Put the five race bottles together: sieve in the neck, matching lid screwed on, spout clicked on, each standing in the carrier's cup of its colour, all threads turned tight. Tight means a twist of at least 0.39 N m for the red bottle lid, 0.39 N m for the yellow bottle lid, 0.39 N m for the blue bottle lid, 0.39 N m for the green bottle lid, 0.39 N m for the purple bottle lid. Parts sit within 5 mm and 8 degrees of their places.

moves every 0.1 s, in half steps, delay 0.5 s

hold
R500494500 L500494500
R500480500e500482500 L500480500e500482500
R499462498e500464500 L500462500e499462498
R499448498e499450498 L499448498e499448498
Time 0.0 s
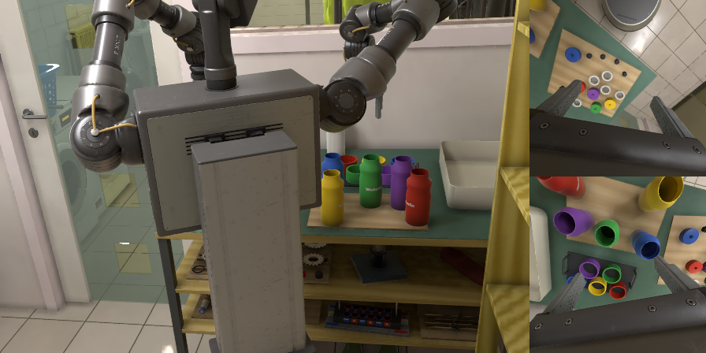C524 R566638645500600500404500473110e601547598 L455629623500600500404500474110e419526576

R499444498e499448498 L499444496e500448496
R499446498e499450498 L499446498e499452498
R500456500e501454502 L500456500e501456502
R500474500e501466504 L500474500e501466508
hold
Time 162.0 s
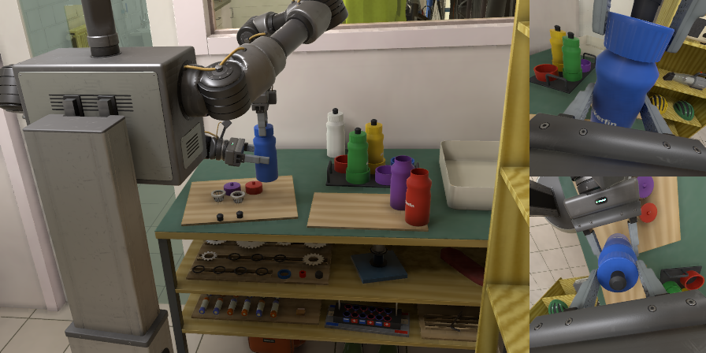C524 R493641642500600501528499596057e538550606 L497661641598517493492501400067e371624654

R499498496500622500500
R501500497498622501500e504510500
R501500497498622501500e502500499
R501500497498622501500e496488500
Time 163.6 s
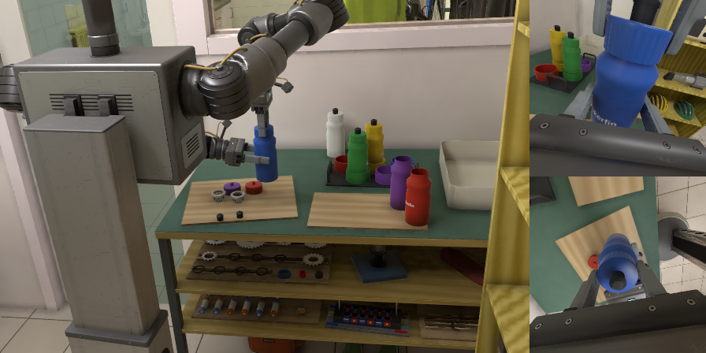C524 R493642642500600501466501406057e538550606 L497661641598518492492501400067e371624654

hold
hold
hold
R499498498500510500500
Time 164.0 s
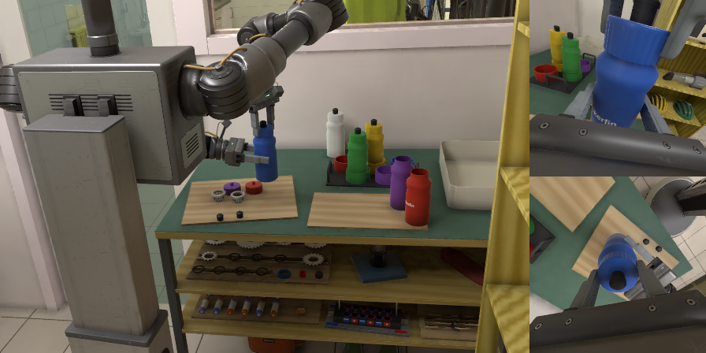C524 R493642641500600501433501426057e538550606 L497661641598518492492501400067e371624654

R499498498500514500500
hold
R497500499498508501500
hold
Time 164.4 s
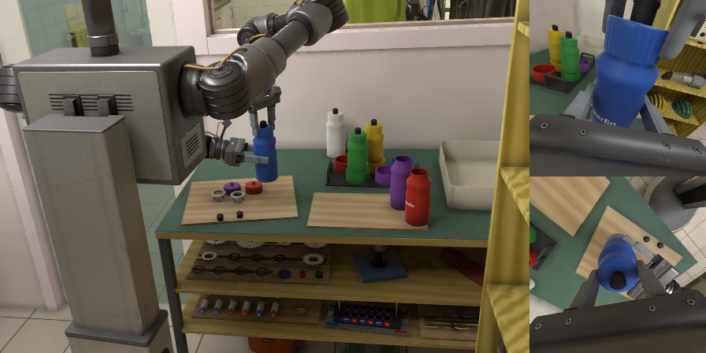C524 R493641641500600501430501429057e538550606 L497661641598518491491501400067e371624654

hold
hold
R499500498499506503516
hold
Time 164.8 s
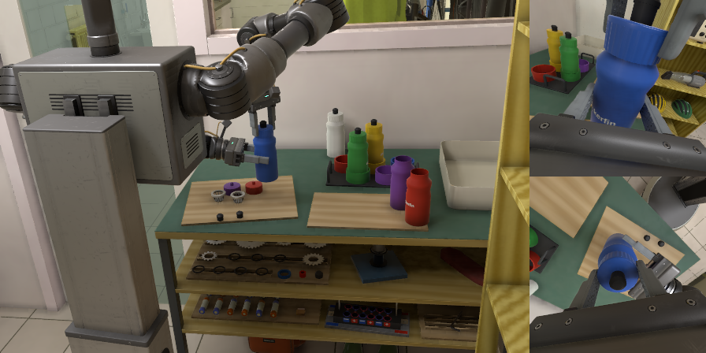C524 R493641641501600501427501432057e538550606 L497661641598518490490501400067e371623654

hold
hold
R500498500500502500500
hold
R500500500500494500500
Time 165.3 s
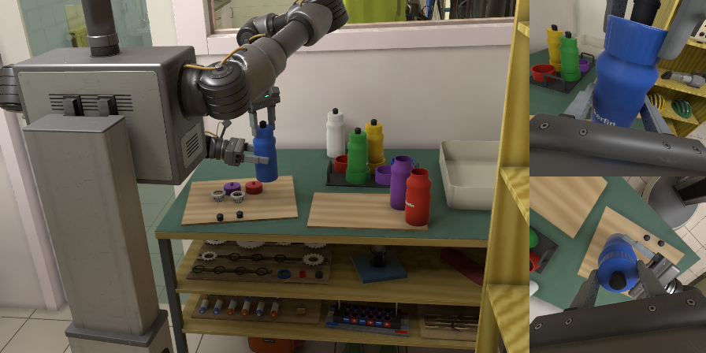C524 R493642641500600501426501433061e538551606 L497661641598518491490501400067e371623654

R500500500500484500500
R500500500499466498500
R500500500496442495500e484486508
R500500500494420490500
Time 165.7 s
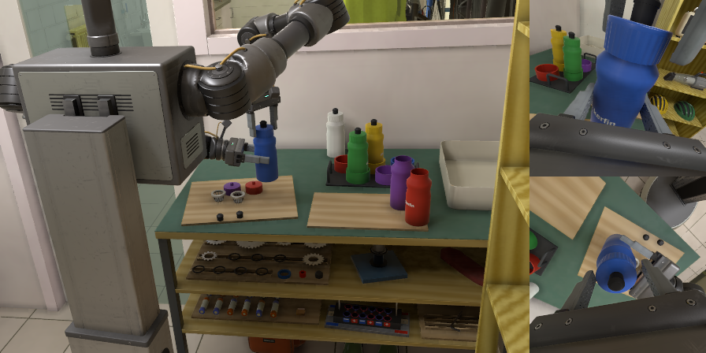C524 R493641641500600501425500434073e538550606 L497661641598518493493501400067e371624654

R501500502493404483500
R501500502494396474500
R503500501498396467500e424454532
R503500503504400460500e413444530
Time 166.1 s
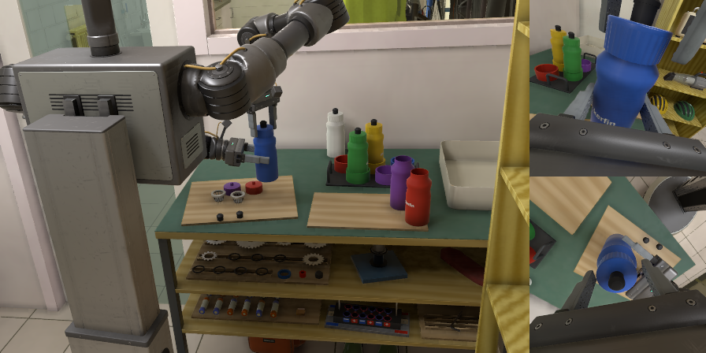C524 R493642641501600500440500420073e537550607 L497661641598518493493501400067e371624654

R505498502509408458500
R503498501514420460500
R503498501518430465500
R501498504519446473500
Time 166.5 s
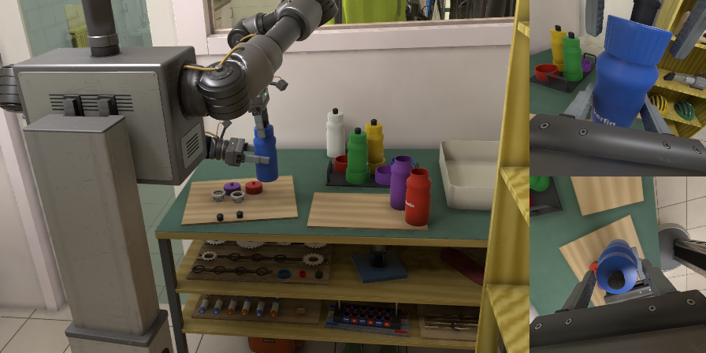C524 R494642642517599501502501400073e527545612 L497661641598518493493501400067e371624654

R501500504514464482500e456494515
R501500502509482490460
R500500500504492494460
R497500499502498499460
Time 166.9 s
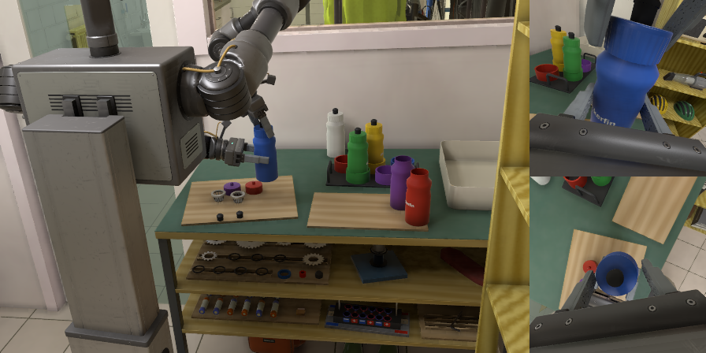C524 R494642642536590524555500417073e514539617 L497661641598518493493501400067e371624654

R499500498500500500460
R502500499500502500490
R502500499498500501490
R499500498498500501490
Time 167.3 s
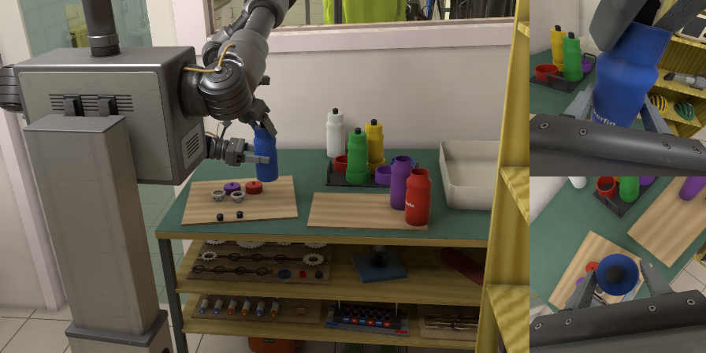C524 R494641643538585537569500428057e508538619 L497661641598518493493501400067e371624654

R499500498
hold
hold
hold
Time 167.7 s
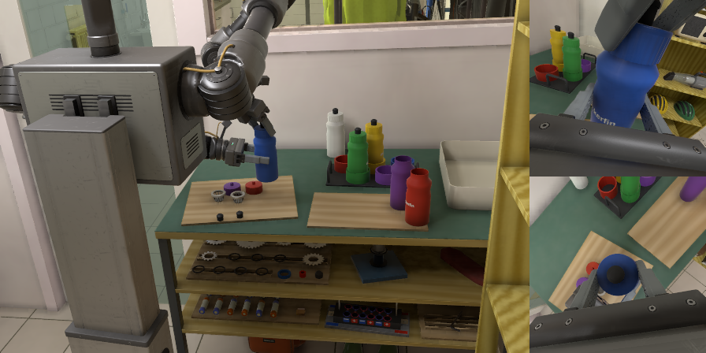C524 R494642643538585537569501428056e508538619 L497661641598518493492501400067e371624654

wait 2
B500500504
B500500514
B500500529
R496500500 B500500544
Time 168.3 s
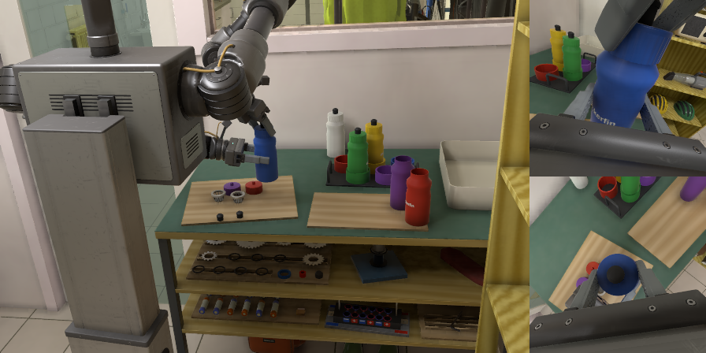C524 R494642643538585537569501428056e508538619 L497661641598518493493501400067e371624654

R494500500499500498500 L493498505 B500500557
R492500501e487492501 B500500566
Re494494500 L494498502 B500500573
R497498499 B500500576
B500500577
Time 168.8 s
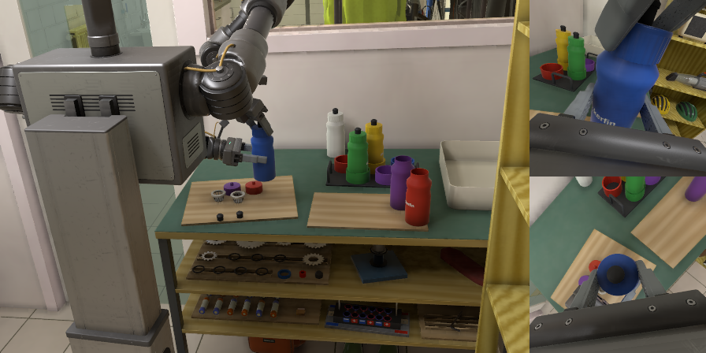C524 R489642647536585539573501431056e502538626 L492661645598518498498501400067e363624651

R501500497 B500500573
B500500567
B500500557
B500500545
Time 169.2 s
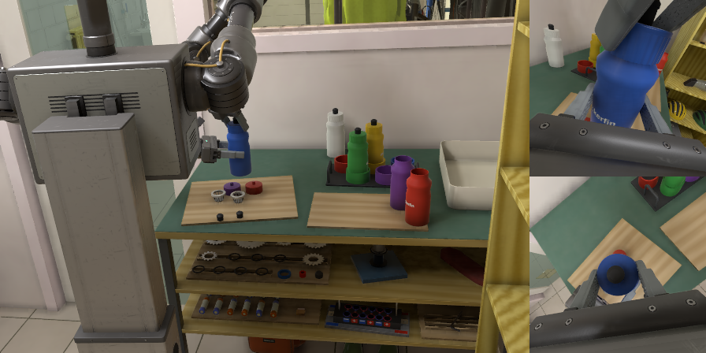C524 R466642661528585545585501447056e481538643 L469661660597518517517501401067e341624639

R506500498 B500500529
L506498500 B500500515
R508500499
hold
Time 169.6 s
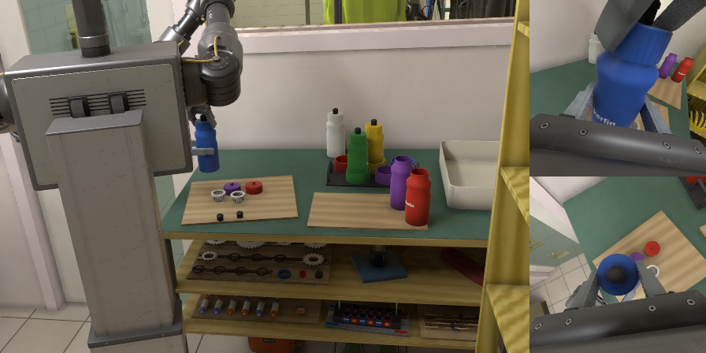C524 R440642670518585550594500465056e460538655 L443661669592517536537501407067e323624624

hold
hold
hold
R499500498500500500500 L499500498500500500529
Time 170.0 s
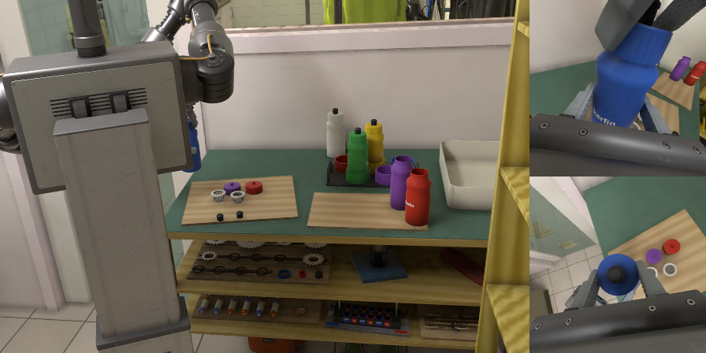C524 R430641671515585551596500472056e454538657 L433661671589517543544501410067e318624619

hold
R502500499 L502500499
hold
hold
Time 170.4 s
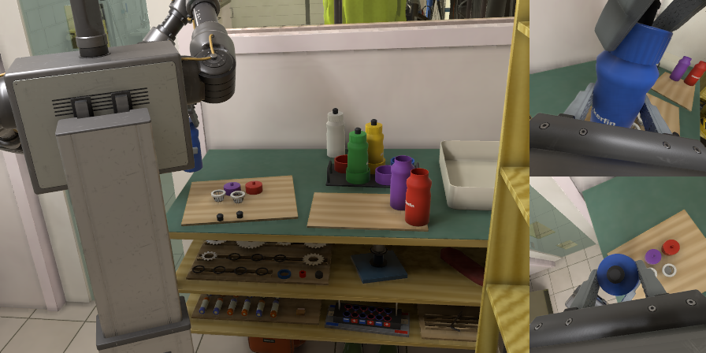C524 R431641671515585551596501472056e454538657 L434661671589518543543501410067e318624619

hold
R503498503 L494500496
R514496509499502498500 L484496491
R534492521499504498500 L465492482497500499500
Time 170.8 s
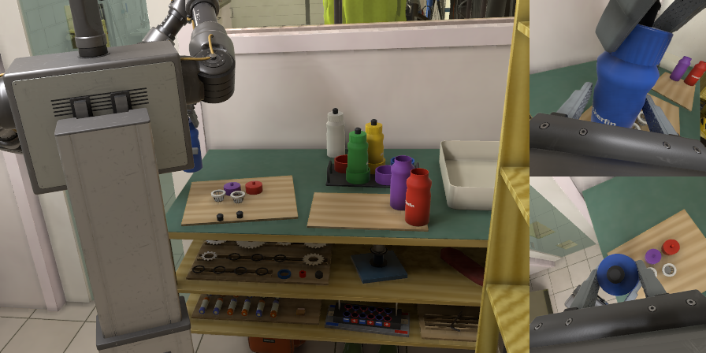C524 R431642671515585551596501472056e454538657 L434661671589518543544501410093e318624619

R560484539500506500500 L436486467
R586480554500508500500 L406486458
R606474568500510500500e641494492 L382486452
R617472574502512499500e648498483 L367490451
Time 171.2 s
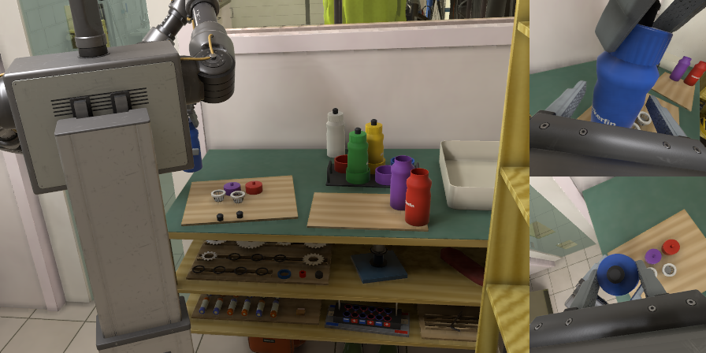C524 R431641672515585551596500472056e455538657 L433661671589518543543501410096e317624619

R622470575502512499500e646502473 L359494454
R623470572502512499500e639508465 L356498458
R627470570500512500500e632516459 L355498458
R628470568500512500500e628536458 L355498458
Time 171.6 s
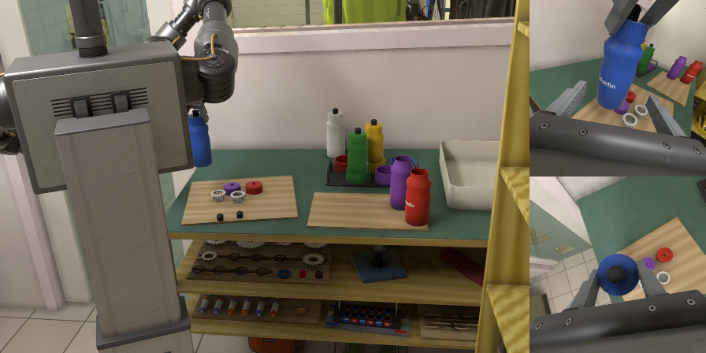C524 R444639680517585550595500468056e475537658 L420658665588518543544499410096e301621613

R632470562502514499500e615536455 L355500458
R635470552502514499500e599528450 L360500461
R637470547502512499500e587526448 L371500463
R635468542502512499500e582534451 L391500470502500499500
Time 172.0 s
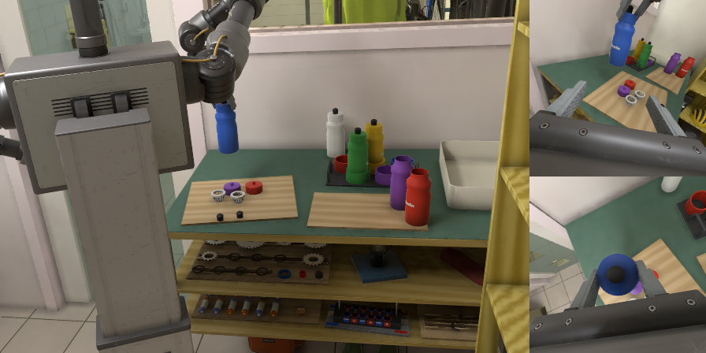C524 R467633694521585549592500460056e503538651 L393657656588518543544500410096e279615599

R639468536502512499500e572538454 L423502479
R640468529502514499500e562530454 L454500488
R644470523500514500500e551522456
R644470516500514500500e546524458 L496500500
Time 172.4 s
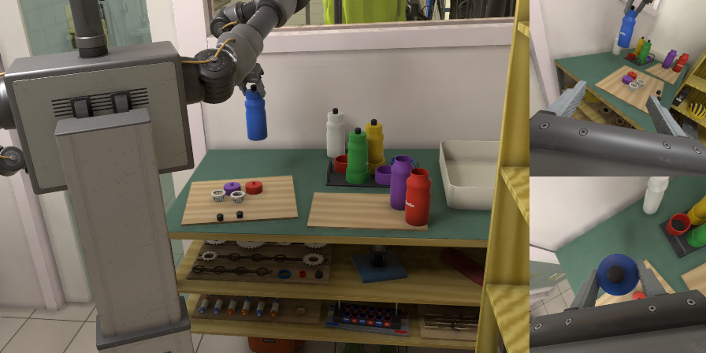C524 R493628705525585547588500452056e523545642 L366657649588518543544500410096e263608582

R645468507502514499500e543530462
R643468497502512499500
R644466488501512497500
R642466485501512497500
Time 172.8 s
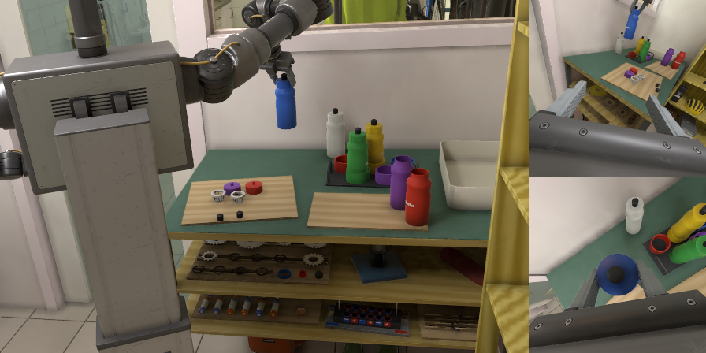C524 R520622711529585545584500445056e536551632 L352657645588517543544500410096e258605575

R643468480501514497500
R641470475502514499500
R641472470502514499500
R641484464501512497500e509514496
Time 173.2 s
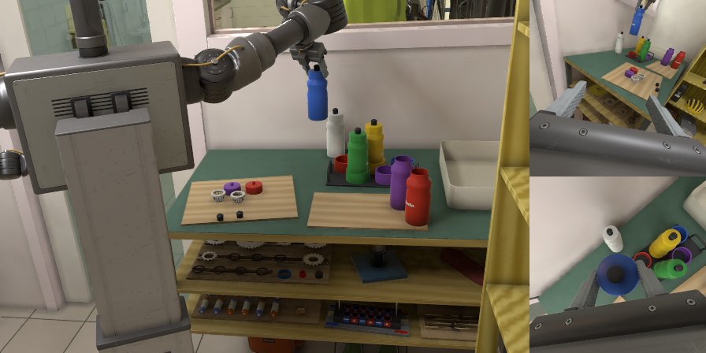C524 R548617712532585542579500438056e543556625 L352657645589517543544500410096e258605575

R636508464501512497500e505520502
R626542465499512498500e500534511
R606580473501510497500e503546514
R581610481501508497500
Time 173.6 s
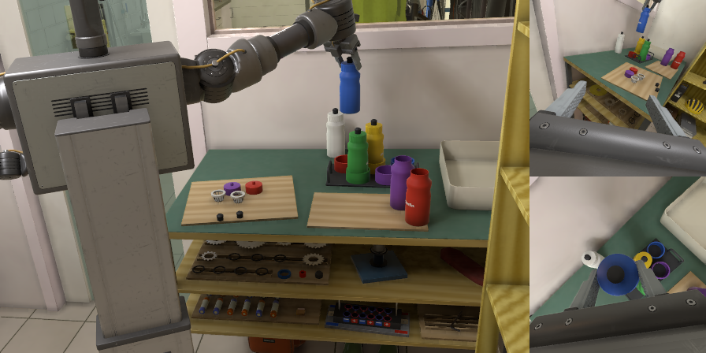C524 R575611707536585539573501432056e547558621 L352657645589517543544500410096e258605575

R556626489
R536630492
R517624495500502500500 L497500499
R506604500
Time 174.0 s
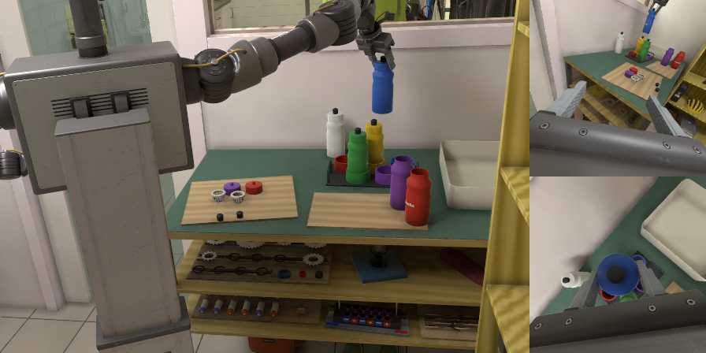C524 R601615700539585536568500426056e547564622 L352657645588517543544500410096e258605575

R497574503500500500500
R497544503
R496520501
hold
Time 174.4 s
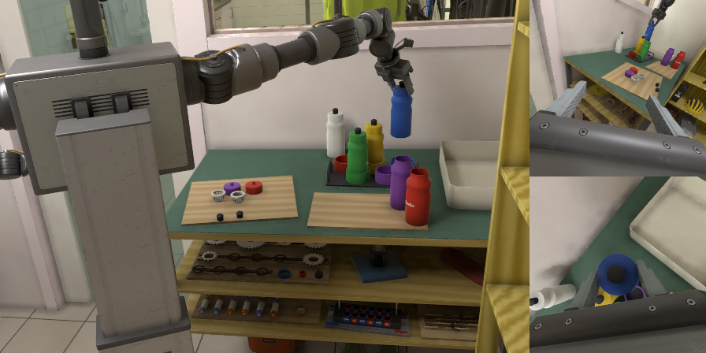C524 R612640697541584535565500424056e548575623 L352657645588517543544500410096e258605575

hold
hold
hold
hold
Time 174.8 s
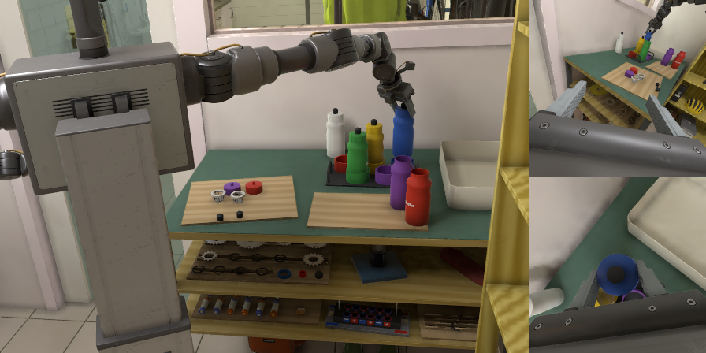C524 R612653697541584535565500424056e547580625 L352657646588517543544500410096e258605575

R498498501
hold
R498498501
R498498501
hold
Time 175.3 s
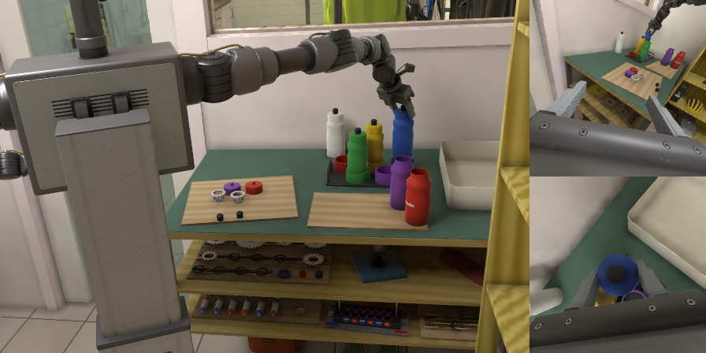C524 R612653697541584535565500424056e547580625 L352657645589517543544500410096e258605575

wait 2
R502510499
R503520501
R503526501
R501522502
R500518500
R500514500
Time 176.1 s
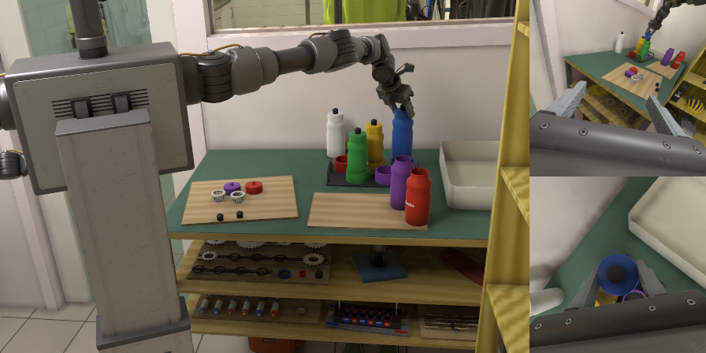C524 R612653697541584535565500424056e547581625 L352657645589517543544500410096e258605575

R499508498
hold
hold
hold
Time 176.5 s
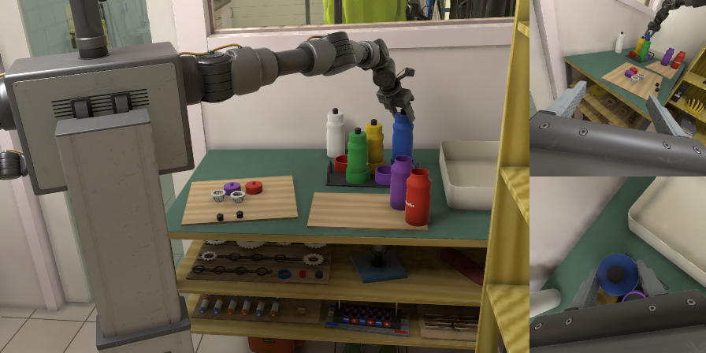C524 R612658698541584535565500424056e545583627 L352657645588517543544500410096e258605575

hold
hold
hold
hold
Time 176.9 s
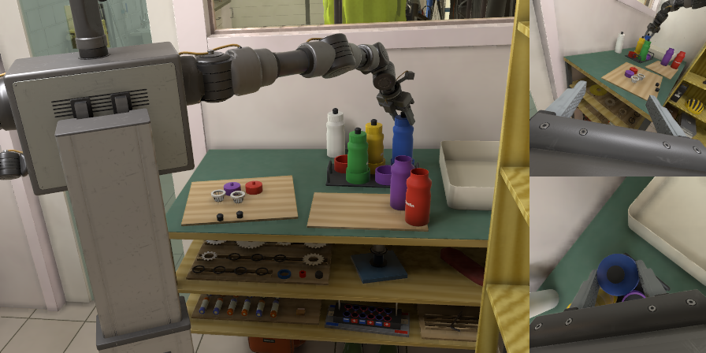C524 R612660698541584535565500424056e545584627 L352657645589517543544500410096e258605575

R502512499
R502526499
R503534501
R501530502
R498522501
R499514498
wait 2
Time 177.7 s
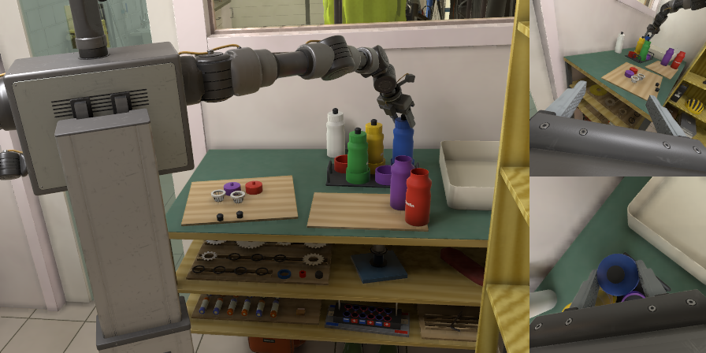C524 R613664697541584535565500424056e544587628 L352657645588517543544500410096e258605575

hold
hold
R500500500500500500521
hold
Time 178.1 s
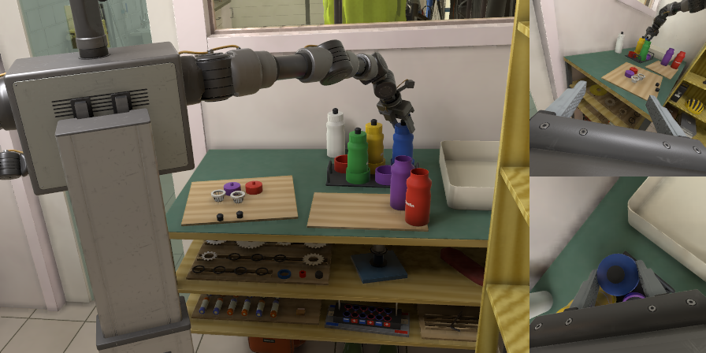C524 R613667698541584535565500424056e543589629 L352657645588517543544500410096e258605575

hold
hold
hold
hold
R498498501
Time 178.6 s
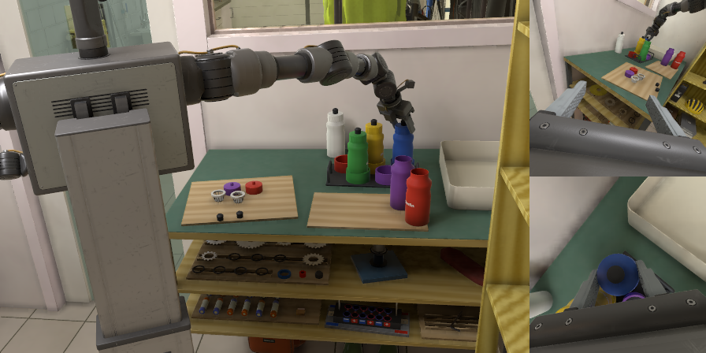C524 R613667697541584535565500424057e543589629 L352657645589517543544500410096e258605575

R497488497
R493472494
R487444488
R473424485501500502486
R446426489497500503500
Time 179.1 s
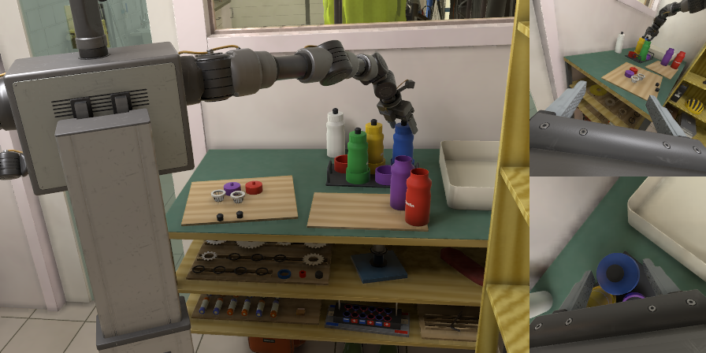C524 R613667698541584535565500424077e543589629 L352657645589517543544500410096e258605575

R416444499496500506500
R389480514492502507500
R370508525493504509500e491486514
R362530531491504510500
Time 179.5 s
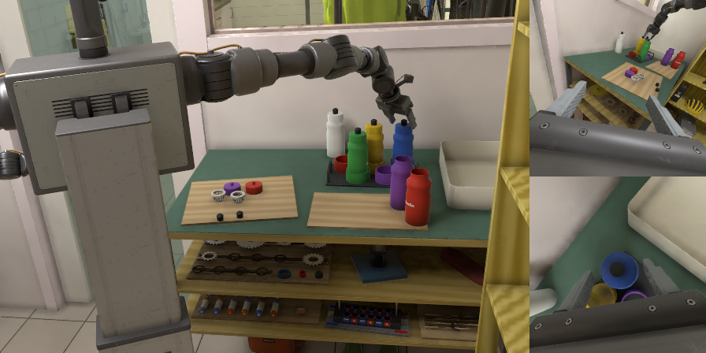C524 R610658696541584535565500424077e549582622 L352657646589517543544500410096e258605575

R361536529491504510500
R362538526489502511500
R359534525490502513500
R358534517492502512500
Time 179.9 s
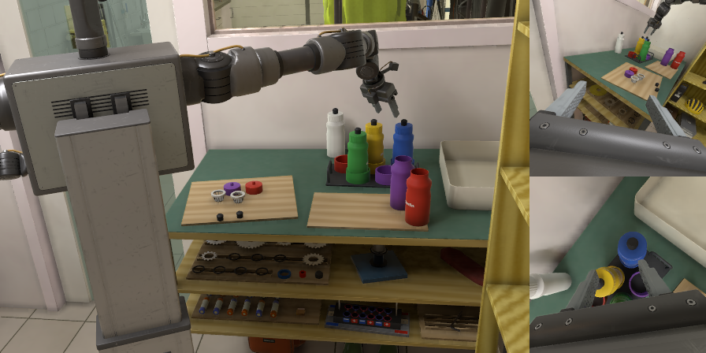C524 R591652698538587532564500423063e551578618 L352657645588517543544500410096e258605575

R359536508492504512500
R360538495492504512500e462500545
R360538484490504513500
R363536474490502513500
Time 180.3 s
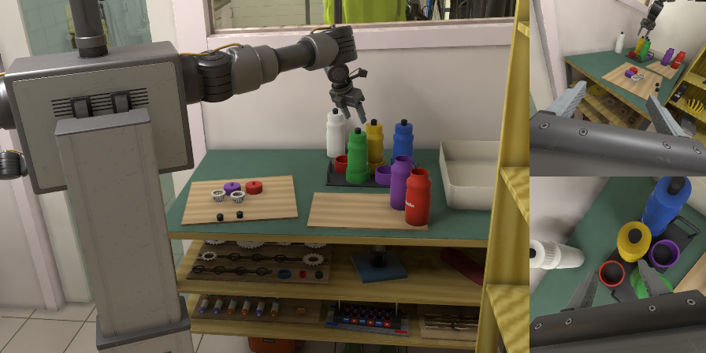C524 R565659703532591526563500422063e545577627 L352657645589517543544500410096e258605575

R363538468490502513500
R365536467492502512500
R363538464492504512500
R365536458492504512500e455514539
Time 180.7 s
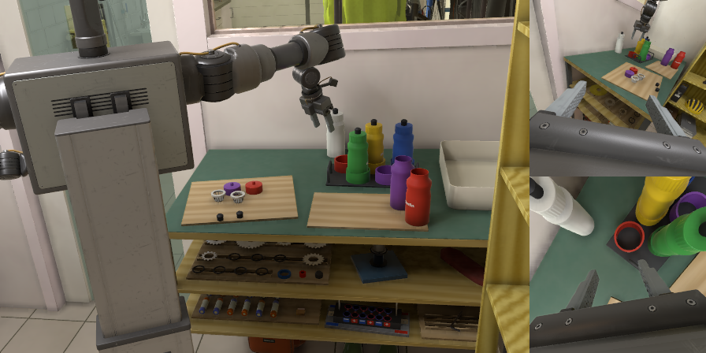C524 R538666703526594520560500420063e538577636 L352657645588517543544500410096e258605575

R370536448490504513500e454514537
R376534437490502513500e460514531
R383536426492502512500
R384534419492502512500
